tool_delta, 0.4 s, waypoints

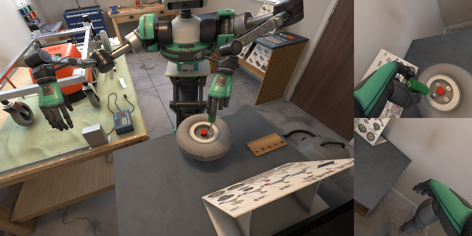R -448 409 471, 0 100 0, 39 0 -92, 95, tips 15 -8 124, 21 102 126, 4 102 125, -12 103 122, -27 100 104. L 113 430 496, -1 100 0, 41 1 91, 32, tips 15 -23 125, 24 -69 126, 7 -70 125, -10 -40 66, -21 -39 60. Base. Camera 690, -5 69 73, 100 7 0

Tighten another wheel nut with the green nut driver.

R500500500500500500501t500499500i500501499m500500500l500501499 L500500500500500500480t499499500i500505499m500509500r500500500l500500500 B500500500
